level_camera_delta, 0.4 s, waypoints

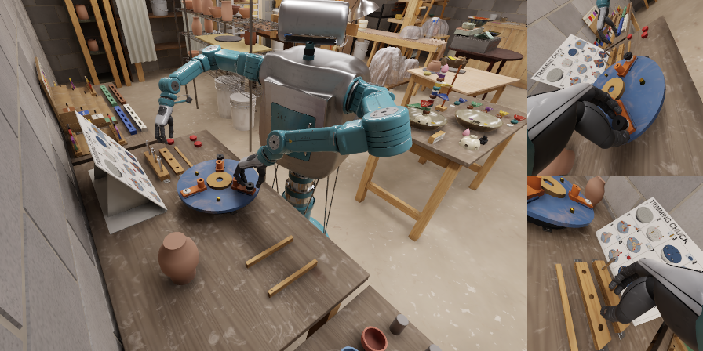R -400 595 1021, 0 100 0, -30 1 -95, 35, tips 15 22 124, 24 72 125, 6 71 126. L -24 582 712, 2 100 2, 95 -1 -32, 35, tips 15 -22 124, 24 -72 126, 6 -72 125. Base. Camera 706, 2 61 79, 100 -3 0

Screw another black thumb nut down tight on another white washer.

R500498499500501500501t500499500i500500500m500500500 L498499497498409499501t500500500i500500500m500499499 B500500500
